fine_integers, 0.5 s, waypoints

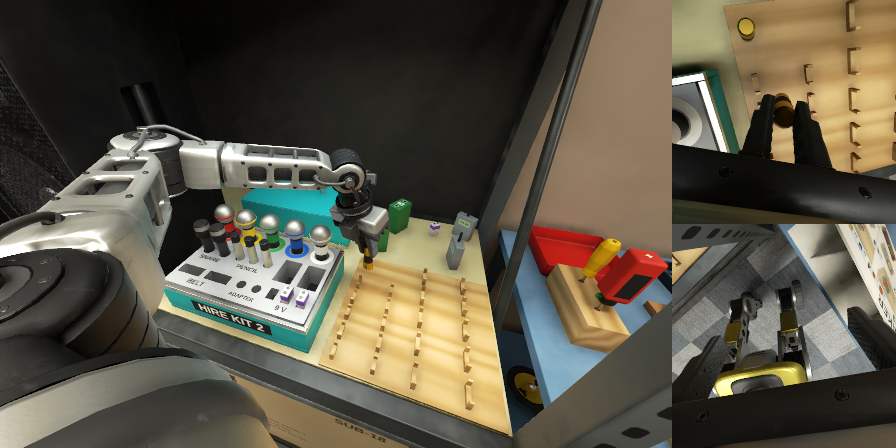R 281 -152 1166, 0 0 -100, 0 -100 0, 110. L 473 308 962, 27 -11 -96, 3 -99 13, 18. Base. Head 43 35. Camera 104 60 1344, 59 56 -58, 68 -73 0
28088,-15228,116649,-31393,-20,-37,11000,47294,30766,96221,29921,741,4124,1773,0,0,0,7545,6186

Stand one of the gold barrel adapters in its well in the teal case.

28091,-15240,116648,-31402,-20,-54,11000,30829,41448,99251,28701,-7283,4263,0,0,-8,-4,7545,6186
